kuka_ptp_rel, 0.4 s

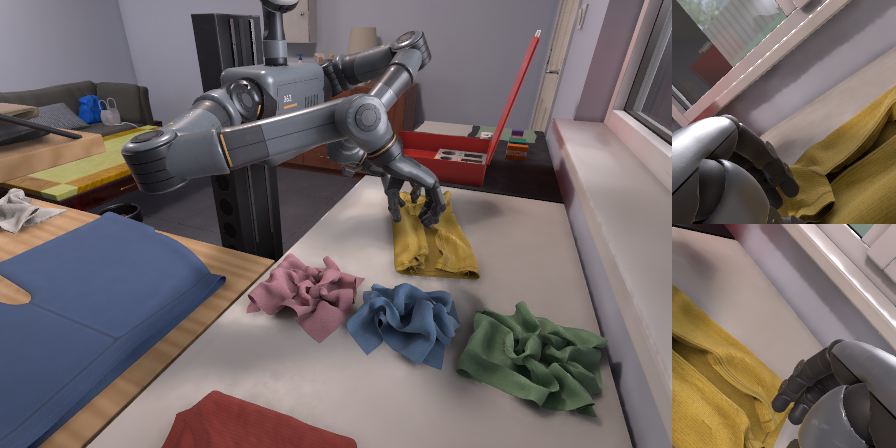R joints 26 79 -18 126 77 -64 18, 542 -244 878, 0 1 -100, 86 51 1, 35, tips 16 21 124, 26 72 125, 6 73 124, -15 73 121. L joints 108 24 -101 112 -126 102 -44, 461 -12 803, 38 16 -91, -83 -37 -42, 16, tips 16 -30 124, 25 -63 125, 6 -63 124, -14 -63 121. Torso joints 492. Base. Camera 726 -876 1199, -43 77 -47, 87 49 0

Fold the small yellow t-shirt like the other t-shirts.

R: PTP_REL {A1 0.13, A2 -0.09, A3 -0.12, A4 -0.06, A5 -0.06, A6 -0.06, A7 0.02}
R: GRIP(35.1)
L: PTP_REL {A1 4.42, A2 -2.59, A3 -0.45, A4 1.13, A5 5.15, A6 -0.33, A7 3.24}
L: GRIP(21.2)
L: SET_thumb({thumb_x -0.1, thumb_y 2.3, thumb_z -0.2})
L: SET_index({index_x 0.1, index_y -1.1, index_z 0.0})
L: SET_middle({middle_x 0.0, middle_y -1.7, middle_z 0.1})
L: SET_ring({ring_x -0.3, ring_y -2.0, ring_z 0.0})
